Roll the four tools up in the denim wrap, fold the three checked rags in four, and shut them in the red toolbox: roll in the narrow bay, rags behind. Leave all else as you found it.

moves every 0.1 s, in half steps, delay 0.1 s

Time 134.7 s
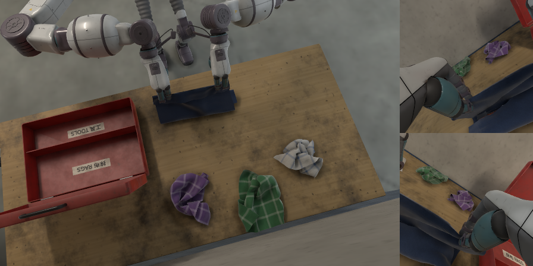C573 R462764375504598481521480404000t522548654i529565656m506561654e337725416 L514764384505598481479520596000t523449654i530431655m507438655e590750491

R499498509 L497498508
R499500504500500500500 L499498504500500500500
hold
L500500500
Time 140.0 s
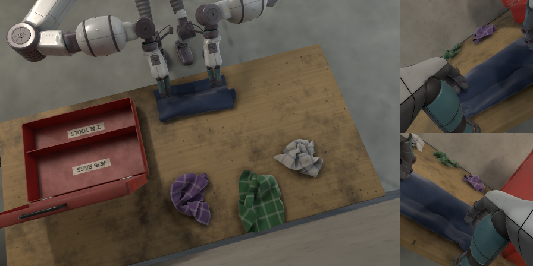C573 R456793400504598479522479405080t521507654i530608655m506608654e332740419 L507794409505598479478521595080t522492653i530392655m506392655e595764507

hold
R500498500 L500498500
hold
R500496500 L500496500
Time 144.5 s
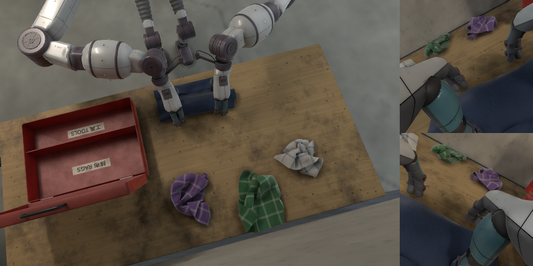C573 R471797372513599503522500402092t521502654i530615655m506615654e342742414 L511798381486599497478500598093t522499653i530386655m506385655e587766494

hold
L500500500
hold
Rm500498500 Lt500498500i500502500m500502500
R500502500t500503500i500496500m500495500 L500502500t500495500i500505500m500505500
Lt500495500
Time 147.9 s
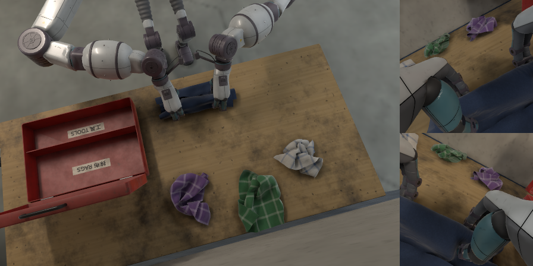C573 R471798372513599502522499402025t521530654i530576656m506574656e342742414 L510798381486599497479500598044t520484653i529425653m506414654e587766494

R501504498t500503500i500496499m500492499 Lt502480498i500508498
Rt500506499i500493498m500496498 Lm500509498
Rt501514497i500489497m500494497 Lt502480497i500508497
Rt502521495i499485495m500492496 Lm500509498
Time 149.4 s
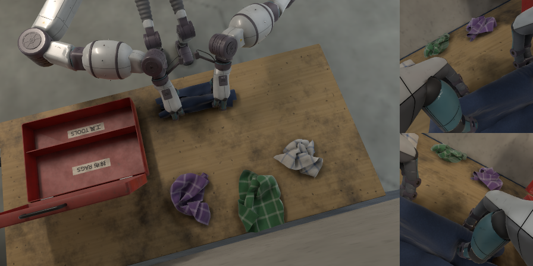C573 R471798372513599502522500402020t521531654i530573656m505571656e342742414 L510797381486599497479500598038t520481653i529428653m506417655e587765494

R501476496 L502486497t502480498i500508498m500508498
R502474497 L502482497t501482498i500508498m500508498
R501476496 L501480496t501488498i500507498m500507498
R499474497501500498500 L501474496t500489497i500507498m500508498
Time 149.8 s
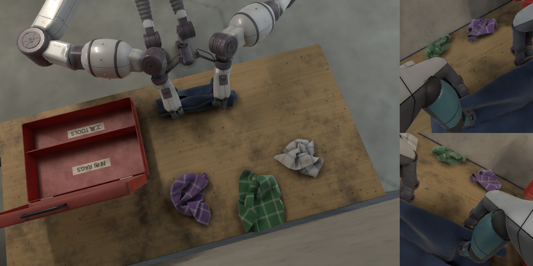C573 R471793372513599502521500402012t521535653i530569655m505567654e343740414 L511794381486599498479499598020t522468652i529433653m506422654e588764493

R501474498 L499472497t500488497i500508498m500508498
R500478500 L501476498i500508498m500508498
R501486498 L501484498t501487498i500509498m500508498
R500492500 L501490498t501486497i500509497m500508498
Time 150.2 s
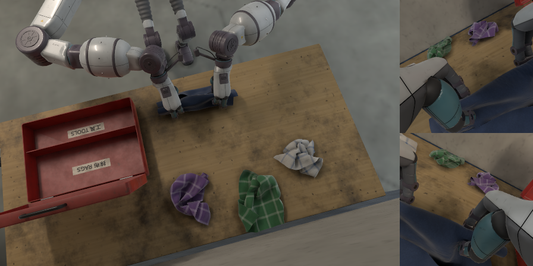C573 R471789371513599503521500402012t521536653i530569655m505567654e343739414 L511790380486599497479500598018t522468652i530435653m506424654e587762492

Lt501484497i500510497m501509498
Lm501509497
Lt501483497i499511497
Lt501482496m500509496
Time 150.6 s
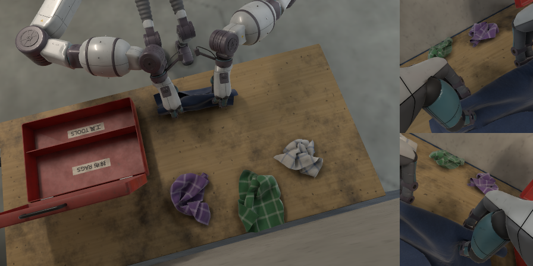C573 R471788371513599503521500402012t521536653i530569655m505567654e343738414 L511789380486599497478500598017t522469653i530436654m506426656e587762492

Li499512496
Lt501481496m500510497
hold
R500498500 Lt501480495i499512495
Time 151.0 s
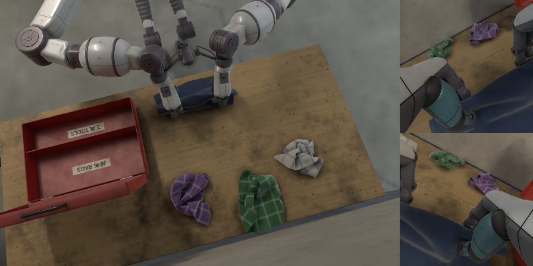C573 R472789371513599503521500402012t521536653i530569655m505567654e343738414 L511789380486599497478500598017t522469653i530437655m506428655e587762492

Lt501479495i499513495m501510496
hold
R501496498 L500496500
R501494496 L501494496i498513495
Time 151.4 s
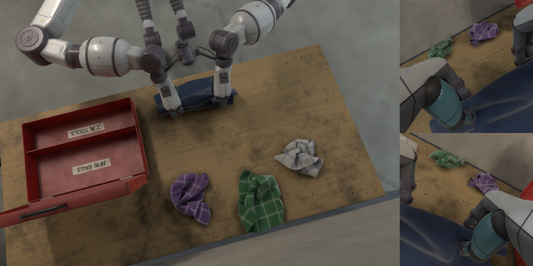C573 R472789371513599503521500402012t521536653i530569655m505567654e343738414 L511789380486599497478500598016t522469654i531437655m506429656e587762492

R504486488e504486498 L502488487503502499500
R504480481503500499500 L505480479t501478495
R505472472504500501500 L507472473504500501500m500510496
R506470467504500501500 L507470468504500501500i499514495
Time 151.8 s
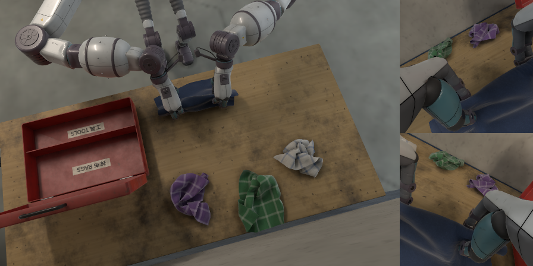C573 R472787369513599504522501402011t521536653i530569655m505567654e344736413 L511787377486599498479499598016t522469654i530437655m506429656e586760490

R508466464504500501500 L507468466504500501500
R508466464504500501500 L508468464506500499500t501477494e484474470
R508464464504500501500 L508468464506500499500m501510495e484472470
R505464465504500501500 L508466464506500499500e482474470
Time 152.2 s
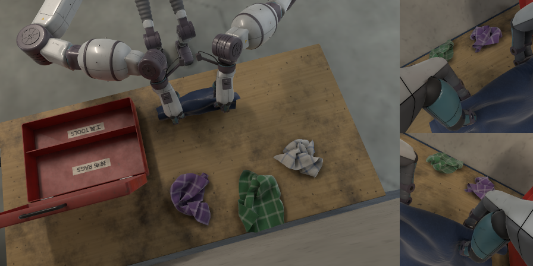C573 R474780361512599508522505403011t521536653i530569655m505567654e349733411 L513780369485599502479495598016t522470654i529437655m506430657e582755482

R506468463506500499500 L508468464504500501500e480478472
R508470464506500499500 L509468462504500501500t501479495i500513495m500505498
R507474461504500501500 L509474462504500501500t501481496i500512496m500503499
R508472460504500501500 L508474460504500501500t500486497i500509497m500502499
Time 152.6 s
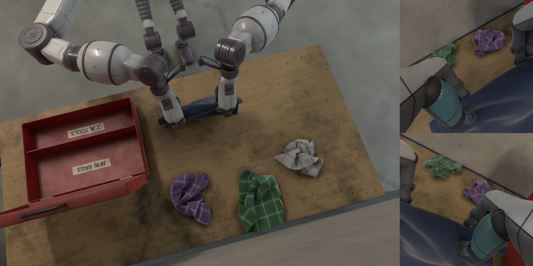C573 R475774355512599512522509403011t521536653i530569655m505567654e352730410 L514775363485599505479491597013t522469654i529436655m506435654e579752478

R510474458504500501500 L508476460504500501500t500488498i500508498m500502500
R508476457503502499500 L510476458507500500500
R510478458504502501500 L510476458
R508478457504500501500 L510476458504500501500
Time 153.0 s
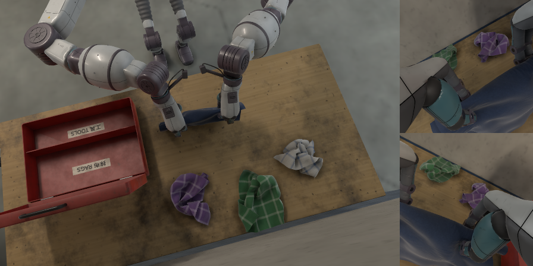C573 R477769346511598515522512403011t521536653i530569655m505567654e358728408 L516770355484598510479487597013t522470654i530437655m506435655e573748471

R507480461504500501500 L509480462504500501500
R507482466503500499500 L508480464504500501500
R505484475503500499500 L507486473t500486497e480478479
R503488482 L503490482t500493498i500503499m500502499
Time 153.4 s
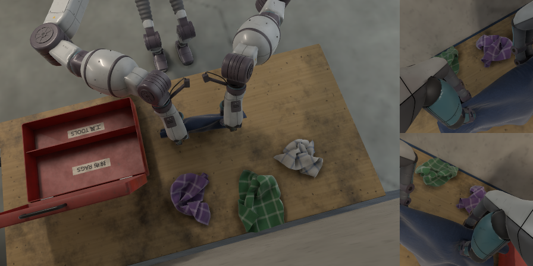C573 R479766338510598519522516404010t520537653i530569655m506565653e365727407 L518767347483598513479483596002t522462653i530442653m506436654e567744465

R501492491 L503492492500500500500t501493499m500502499
Lt501492498i500505498m500502499
R500496500 Lt501491498m500502499
Lt501491497i499507497m500503499
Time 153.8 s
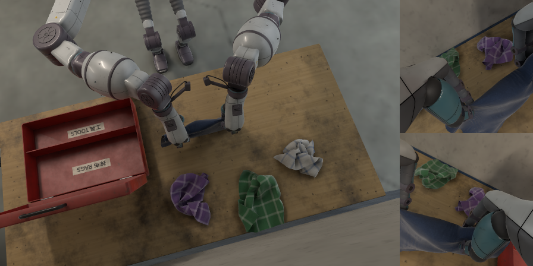C573 R480764336510598519522516404006t520539652i530569655m506563652e367726407 L519765344483598514479483596000t522459653i530440654m506438654e565742463

Lt501490497
Lt501489497i499508497
Li499509497m500502499
Lt501488497i499510496
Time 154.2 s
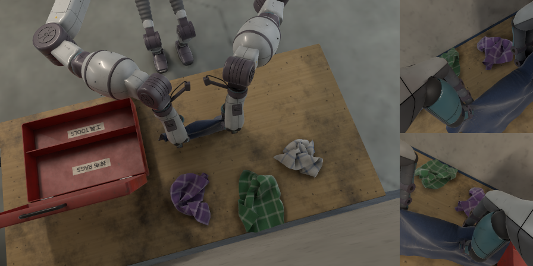C573 R480765335510598519522516404006t519540652i530569655m506563652e367726407 L519765344483598514479483596000t521458652i530440654m506440653e566742463

Lt502486496m500503499
Li500511496
R500498500502500501500 Lt502486496
Lt502485496
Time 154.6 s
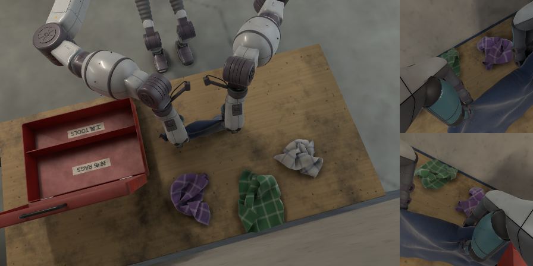C573 R480765336510598519522516404006t519540652i530569655m506563652e367726407 L519765344483598514479483596000t521458652i529440654m506440653e565742463

hold
hold
Lm500503498
hold
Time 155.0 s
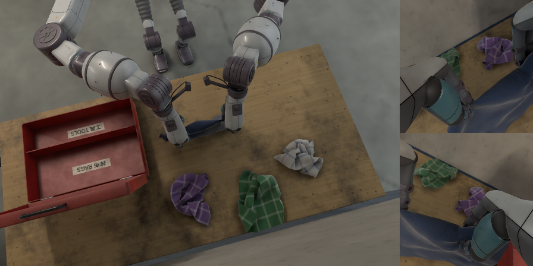C573 R480765335510598520521517404006t519540652i530569655m506563652e368726406 L519765344483598514479483596000t521458653i530441654m506440653e566742463

hold
Lm501503499
hold
hold
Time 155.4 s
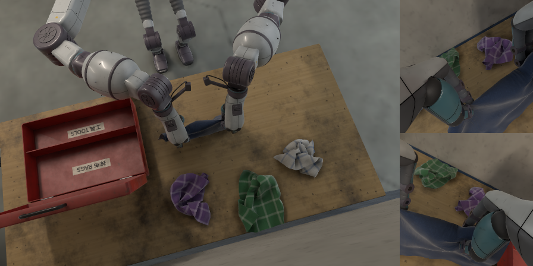C573 R480765336510598520521517404006t519540652i530569655m506563652e368726406 L519765344483598514479483596000t521458653i530441654m506441653e566742463

hold
hold
hold
hold
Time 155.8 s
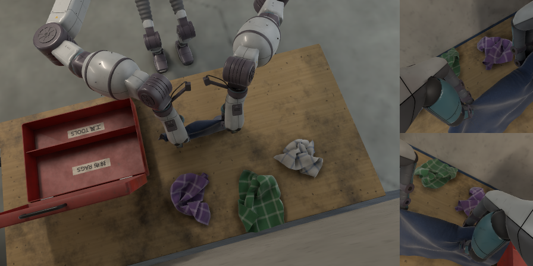C573 R480765336510598520521517404006t519540652i530569655m506563652e368726406 L519765344483598514479483596000t521458653i530441654m506441653e565742463

hold
hold
R499498502498500499500 L500500500498500499500
R499500502497500498500 L500500500496500499500
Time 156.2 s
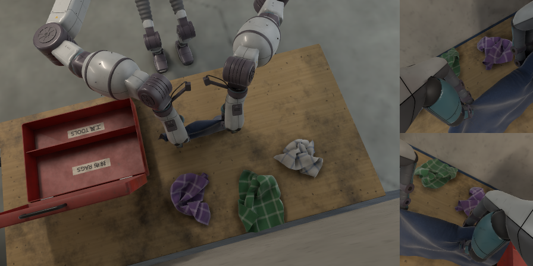C573 R480765336510598520521517404006t519540652i530569655m506563652e368726406 L519765344483598514479483596000t521458653i530441654m506441653e565742463

R499502502492500497500 L499500502491500499500
R500504500488500496500 L501500503487500498500
R501504503483500496500t504514497 L501502503483500496500
R501506503481500496500 L501502503481500496500
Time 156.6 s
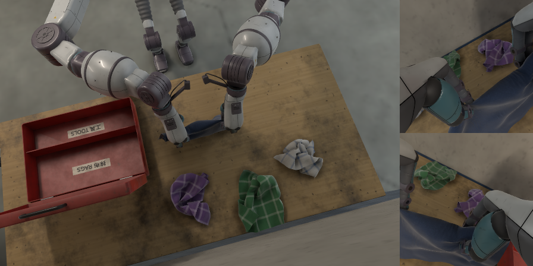C573 R480765335511598514522512403005t519540652i530569655m506563652e365727407 L518765344484598508479489597000t521458653i530441654m506441653e567744465

R499508504479500495500i500487496 L498502503479500495500
R499510504479500495500t504515496m500499500 L499502504478498497500
R499510502479500495500 L499502504478500497500
R499508502481500496500i499485495m500498500 L501502503481500496500
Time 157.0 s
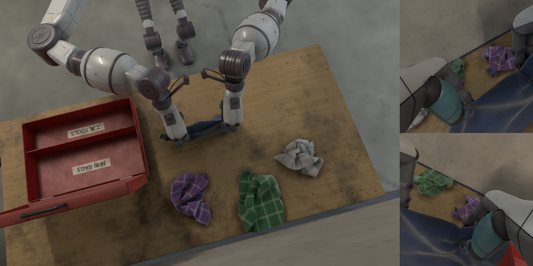C573 R480767335514599500522497402005t520540652i531569655m506563652e360729408 L519766344488599494478503598000t521458653i530441654m506441653e572748470

R499508502481500496500e479506505 L501504503481500496500
R499508502481500496500i498485495e478508507 L499504502481500496500e520516524
R499512504482500495500t503515496e482512505 L501506503481500496500
R500514507483500496500 L499508504482500497500
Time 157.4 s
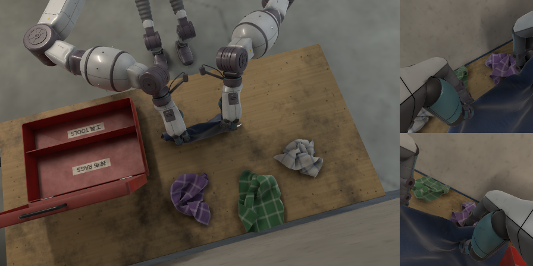C573 R480769335517598486522483404004t519541652i531569656m506561652e355731409 L519767344491598480479518596000t521458653i530441654m506441653e576752474

R497518508485500497500 L499516509485500497500
R498522511488500496500 L498518511487500498500
R496524512489500498500 L496520512489500498500
R497522515491500499500 L497520515491500499500
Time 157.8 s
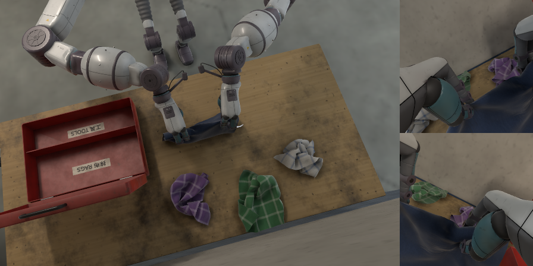C573 R479773336520595476521472406004t519541652i530569656m506561652e352734410 L519769344493595469479529593000t521458653i530441654m506441653e579756479

R496518517494500498500 L497516518494500498500
R496516519496500499500 L495516521496500499500
R495512521 L494512523e510506517
R495510525 L496510524e512504518
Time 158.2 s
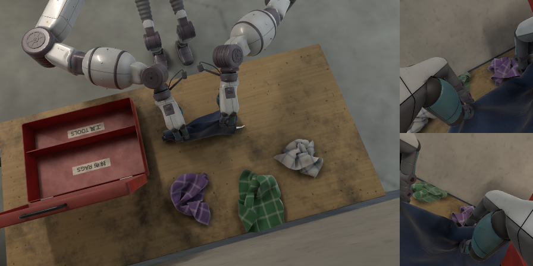C573 R479777339521593471521467408004t519541652i530569656m506561652e349738411 L518773348494593465479534592000t521458653i530441654m506441653e581760482

R495508525 L495508525e512506518
R495508525 L495510525500500500500e510506514
R495508525 L495510525
R495508525 L496508524
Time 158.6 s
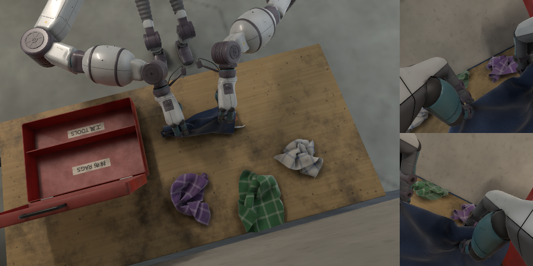C573 R478779344521593470520466408004t519541652i530569656m506561652e347739412 L517775352494593464479534592000t521458653i530441654m506441653e583761486

R494508523 L494508523
R496506519 L496506519
R497504515 L497506515
R499502509 L499504509
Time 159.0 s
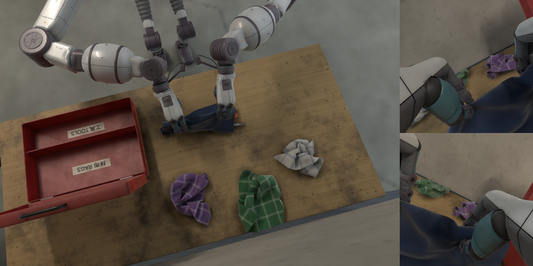C573 R477781348521593470520466408004t520541652i530569656m506561652e345740413 L516777357494593464479534592000t521458653i530441654m506441653e585763488

R499500504
hold
hold
hold
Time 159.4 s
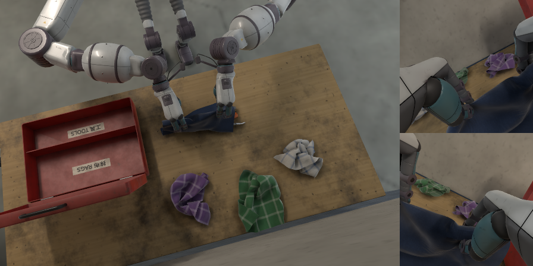C573 R476781349521593471520466408003t520541652i530568655m506561652e345740413 L516778358494593464479534592000t521458653i530441654m506441653e585763489

hold
Rm501499500
hold
Rt503514497
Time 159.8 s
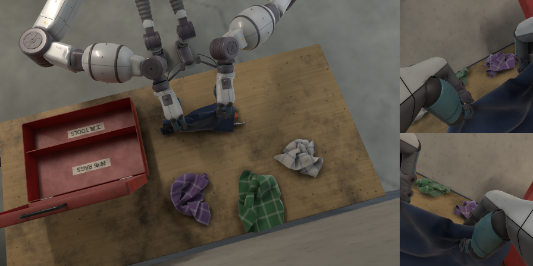C573 R476781349521593471521467408000t520543652i530565655m506561652e345740413 L515778358494593464479534592000t521458653i530441654m506441653e585763489

hold
Rt503514496i499488495m500498499
R500500500502500501500 L500502500502500501500
R501504498504500501500 L501506498504500501500
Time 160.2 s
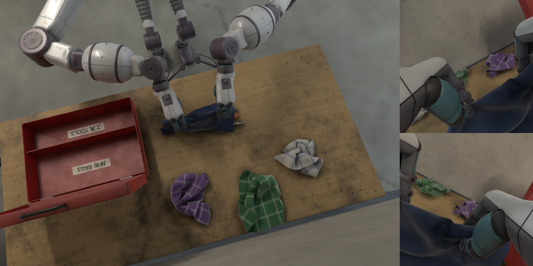C573 R476781349521593471521467408000t520543652i530565655m507561653e345740413 L515778358494593464479534592000t521458653i530441654m506441653e585763489

R501510496507500500500i500487496 L502510494509500501500
R502514494511500502500 L503514492511500502500
R502516494512500504500 L502518489512500504500
R503516492513500502500 L504520491512500504500
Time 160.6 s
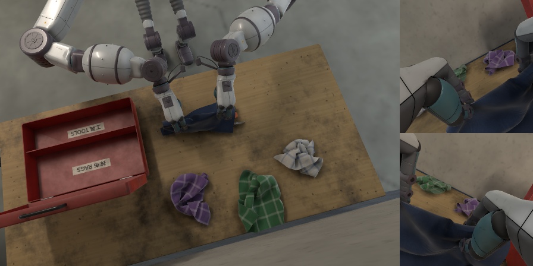C573 R476784349520595475520471407000t521543652i530565655m507561652e346740413 L516780357493595469479529593000t521458653i530441654m506441653e584762487

R503518492513500502500t502515496 L504520491513500502500e492492487
R501518491515498503500 L504522491513500502500e494490488
R500518493514498505500 L504520488513500502500
R501520491512500504500m500498500 L504522488515500503500
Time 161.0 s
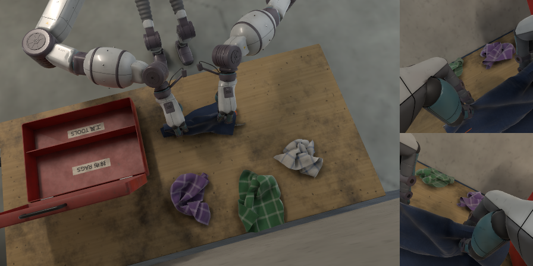C573 R477787348518597484521480404000t521542652i530565655m507561652e348740412 L516784356491597478479520596000t521458653i530441654m506441653e582761485

R503520492512500504500 L504520488514500505500
R503518492513500502500 L504520491512500504500
R502514494511500502500m500498499 L503518492511500502500
R501512496508498503500i499487495 L502512494509500501500
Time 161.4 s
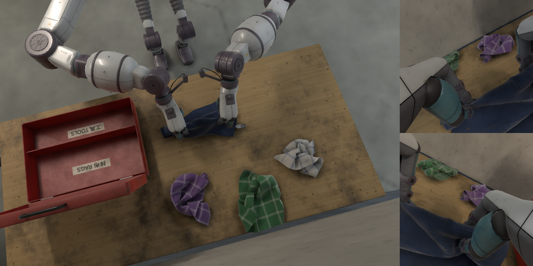C573 R477791346516598493521490403000t521542652i530565655m506560653e351740411 L517789354488598487478510597000t521458653i530441654m506441653e580761481

R499508497506498502500 L501508496
R499504497504500501500 L501504498503500499500
hold
L500500500
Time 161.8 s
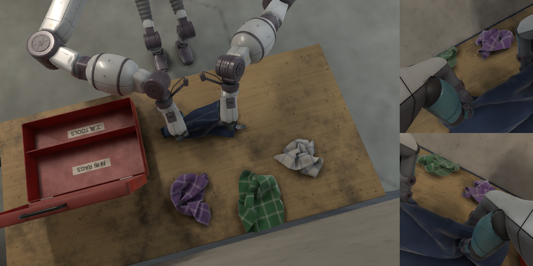C573 R477793346515599498521495402000t521542652i530564655m506560653e353741410 L517791353488599492478505597000t521458653i530441654m506441653e578761479

hold
hold
R500502500t502512497i500492497m500502500 L500502500t502488496i499506497m500499499
Rt501498500i500509501m499515502 Lt501503499i500485503m499486501
Rt501481501i500523501m499529503 L500500500t500519501i500471502m499472502
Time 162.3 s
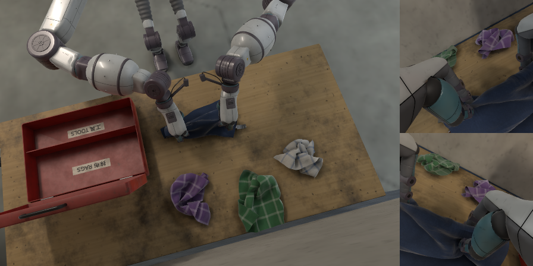C573 R477793346515599498521495402000t521542652i530564655m506561653e353741410 L517791353488599492478505597000t521457652i530439654m506440653e578761479

Rt500475501i500528501m500532502 Lt500526501i500467501m500469502
Rt500475500i500524499m500522500 Li499477499m500479500
Rt500488500i500517498m500512499 Li500486499m500485500
Rt500497500i500508499
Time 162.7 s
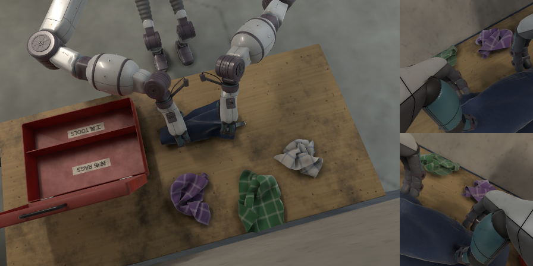C573 R477793346515599498522495402055t521518653i530593655m506594655e353741410 L517791353488599492478505597053t521480653i530407655m506408655e578761479

Ri500503500m500503500 Lm500495500
hold
Ri500499500
hold
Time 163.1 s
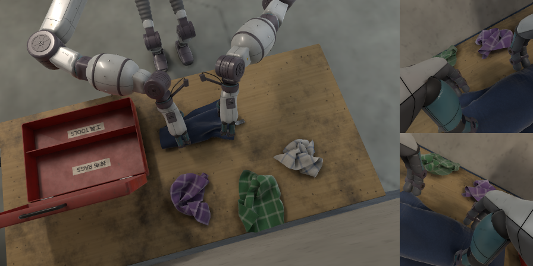C573 R477794346515599498522495403061t521517653i530599655m506598655e353741410 L517791353488599492478505597060t521483653i530402655m506402655e578761479

R500498500
hold
L500498500
hold
hold
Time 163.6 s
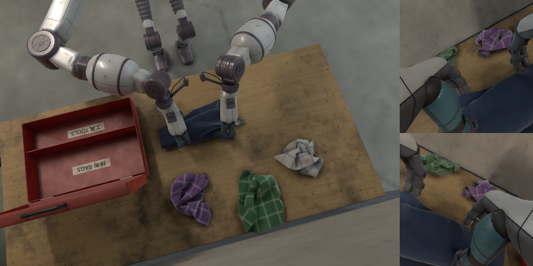C573 R477793346515599498522495403060t521517653i530598655m506598655e353740410 L517791353488599492478505597060t521483653i530402655m506402655e578761479

R500498500
hold
R502496501 L500496500
R502492501 L500492500
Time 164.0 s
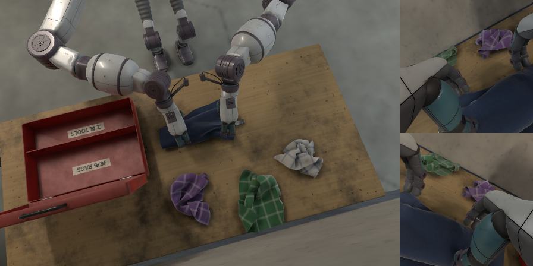C573 R477793346515599498522495402060t521517653i530598655m506598655e353740410 L517791353488599492478505597060t521483653i530402655m506402655e578761479

R500482500 L500484500
R500470500 L500476500
R500460500e501474498 L500466500
R500456500 L499462502
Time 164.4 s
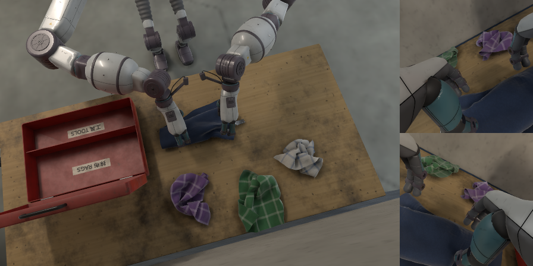C573 R477790346515599498522495403060t521517653i530598655m506598655e353739410 L517788353488599492478505597060t521483653i530402655m506402655e578760479

R500454500 L500460500e502476494
R499454502 L502462501e502474494
R496456502 L504462505
R491460506501500503500 L504464515501500498500
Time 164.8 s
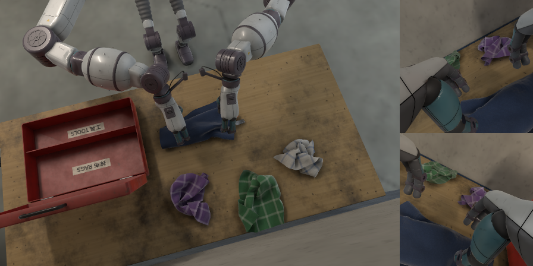C573 R477780346515599498522495402060t521517653i530598655m506598655e353734410 L517780353488599492478506597060t521483653i530402655m506402655e579755478

R485464511500498507500 L509466526503498495500
R477468516500498510500 L514468536506498492500
R473470518502498511500 L516470543506498492500
R470470518503498509500 L517472546506498492500
